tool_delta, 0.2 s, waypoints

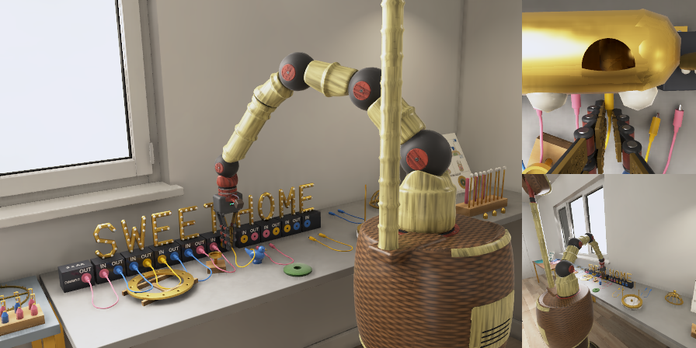R -129 625 1663, -1 100 3, 83 -1 55, 8. Base. Camera 671, -1 22 97, 100 3 0

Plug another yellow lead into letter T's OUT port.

R522499493500503501493 B500500500
